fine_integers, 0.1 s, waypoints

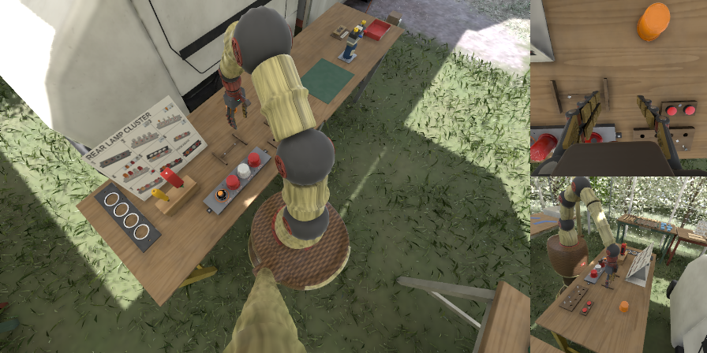R 622 -132 116, -1 0 -100, 23 -97 -1, 75. Base. Camera 25 155 897, 31 -24 -92, -60 -80 0
62240,-13158,11571,-31151,-3642,187,7451,0,0,0

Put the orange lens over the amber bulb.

67708,-14641,11470,-31178,-3769,111,7450,65,-15,1
